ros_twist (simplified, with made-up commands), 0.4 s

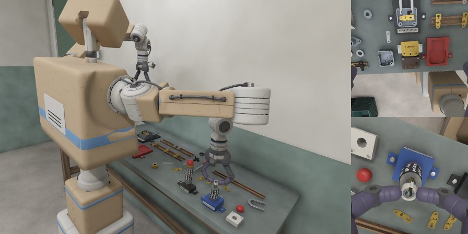R 277 -420 93, 1 -8 -100, -29 95 -7, 15, tips 0 -17 130, 0 14 129. L 400 204 327, 0 0 -100, 0 -100 0, 126, tips 0 75 146, 0 -74 147. Base. Camera -332 -755 569, 69 65 -32, 70 -71 7

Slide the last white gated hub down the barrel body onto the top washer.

right_twist: {linear: {x: 0.000, y: 0.000, z: -0.033}, angular: {x: 0.00, y: 0.00, z: 0.00}}
right_gripper: {position: 0.000}
right_thumb: {thumb_x: 0.000, thumb_y: 0.000, thumb_z: 0.000}
right_index: {index_x: 0.000, index_y: 0.000, index_z: 0.000}
left_twist: {linear: {x: 0.000, y: 0.000, z: 0.000}, angular: {x: 0.00, y: 0.00, z: 0.00}}
left_gripper: {position: 0.126}
left_thumb: {thumb_x: 0.000, thumb_y: 0.000, thumb_z: 0.000}
left_index: {index_x: 0.000, index_y: 0.000, index_z: 0.000}
cmd_vel: {linear: {x: 0.000, y: 0.000}, angular: {z: 0.000}}
